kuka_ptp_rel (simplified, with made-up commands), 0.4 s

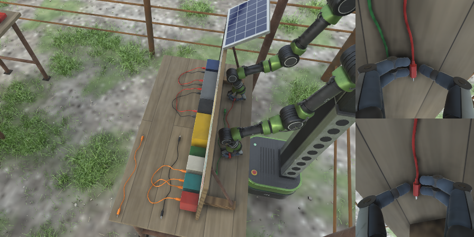R joints -12 14 55 13 -105 20, 441 -124 840, 3 -1 -100, 99 -15 3, 17, tips 0 -17 128, 12 17 131, -12 17 131. L joints 14 15 54 -4 -106 -6, 443 318 840, 4 1 -100, -99 -13 -4, 16, tips 0 17 128, 12 -17 131, -12 -17 130. Torso joints 839. Base. Camera 629 1043 2248, 11 -55 -83, -98 -20 0

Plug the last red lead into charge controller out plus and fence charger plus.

R: PTP_REL {A1 0.02, A2 0.10, A3 -0.17, A4 -0.01, A5 0.04, A6 -0.03}
R: GRIP(9.4)
R: SET_thumb({thumb_x 0.0, thumb_y 9.8, thumb_z -2.6})
R: SET_index({index_x 0.0, index_y -4.8, index_z 0.0})
R: SET_middle({middle_x 0.0, middle_y -5.2, middle_z 0.0})
L: PTP_REL {A1 -0.02, A2 0.09, A3 -0.16, A4 0.01, A5 0.04, A6 0.03}
L: GRIP(9.2)
L: SET_thumb({thumb_x 0.0, thumb_y -10.3, thumb_z -2.4})
L: SET_index({index_x 0.0, index_y 4.9, index_z -0.6})
L: SET_middle({middle_x 0.0, middle_y 4.1, middle_z 0.1})
